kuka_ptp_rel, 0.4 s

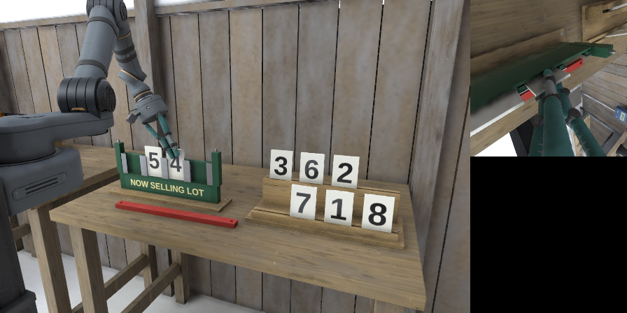R joints 20 -43 34 113 -52 60 4, 526 -69 169, 0 -50 -87, 50 -75 43, 11. Torso joints 826. Base. Camera -374 -700 462, 88 40 -27, 41 -91 -2

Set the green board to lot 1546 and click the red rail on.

PTP_REL {A1 -0.16, A2 0.23, A3 -0.33, A4 -0.17, A5 0.05, A6 0.63, A7 -0.65}
GRIP(52.7)
